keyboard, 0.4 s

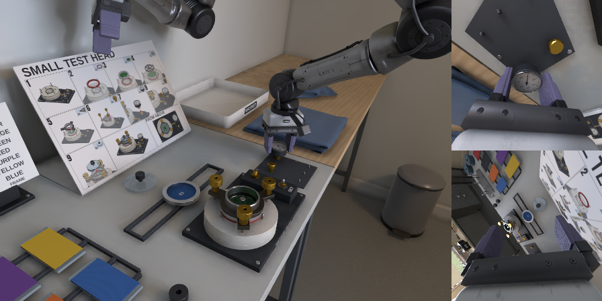R -253 149 732, 3 84 -54, -45 50 74, 94. L 170 416 790, 0 100 0, -98 0 -17, 49. Base. Camera 464, 3 49 87, 100 -6 0

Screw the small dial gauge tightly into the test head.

L> a22 r55 s41 x9
